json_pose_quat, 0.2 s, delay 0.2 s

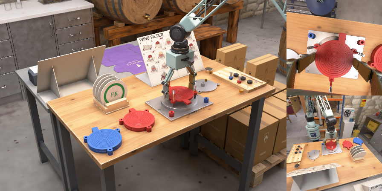R 744 321 47, -1 -1 -100, 2 100 -1, 155. Camera -432 1355 899, 72 -49 -48, -57 -82 -2
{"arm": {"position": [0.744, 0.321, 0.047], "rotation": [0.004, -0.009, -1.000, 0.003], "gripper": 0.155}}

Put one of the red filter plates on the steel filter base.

{"arm": {"position": [0.744, 0.321, 0.021], "rotation": [0.000, -0.008, -1.000, 0.001], "gripper": 0.140}}
